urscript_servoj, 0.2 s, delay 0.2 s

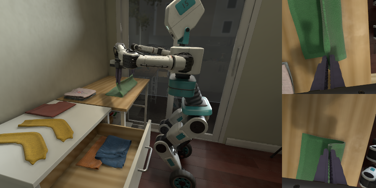R joints 95 45 -86 91 -89 95 -45, 521 -244 873, 7 0 -100, -100 -2 -7, 4. L joints 92 28 -81 87 88 -98 -30, 519 125 873, 7 1 -100, -100 -1 -7, 6. Torso joints 239. Base. Camera 81 1098 1163, 23 -91 -34, -97 -26 3
servoj([1.6664, 0.7821, -1.4965, 1.5828, -1.5516, 1.6593, -0.7932]) # right
rq_move(246) # right
servoj([1.6102, 0.4836, -1.4132, 1.5193, 1.5305, -1.7158, -0.5272]) # left
rq_move(243) # left
set_torso([0.239])
set_base([0.000, 0.000, 0.0000])

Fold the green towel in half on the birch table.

servoj([1.6357, 0.7112, -1.5127, 1.4397, -1.5567, 1.6512, -0.8656]) # right
rq_move(252) # right
servoj([1.5937, 0.4228, -1.4443, 1.3508, 1.5305, -1.6899, -0.6326]) # left
rq_move(240) # left
